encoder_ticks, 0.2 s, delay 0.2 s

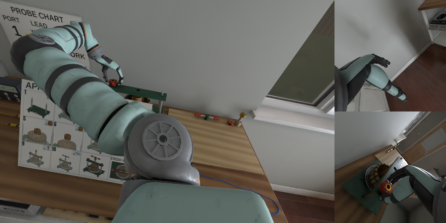R joints 106 43 115 62 -107 -111 135, 330 -656 1010, 0 0 -100, -100 -3 0, 41, tips 11 12 104, 18 67 106, 3 66 105. L joints -15 92 49 125 115 -93 62, 396 397 1072, 0 0 -100, -100 0 0, 81, tips 13 10 103, 18 -89 104, 3 -89 105. Torso joints 210. Base. Head -85 38. Camera 88 -86 1343, -3 -79 -62, -98 -9 17
3252,2537,3355,2749,831,781,3588,41,11,12,104,18,67,106,3,66,105,1875,3091,2610,3472,3355,988,2751,81,13,10,103,18,-89,104,3,-89,105,210,0,0,2048,1081,2480

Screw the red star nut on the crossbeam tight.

3257,2467,3319,2860,793,947,3332,44,12,12,104,17,67,106,4,68,105,1875,3090,2609,3471,3355,988,2749,81,13,10,103,18,-89,104,3,-89,105,210,0,0,2048,1082,2480
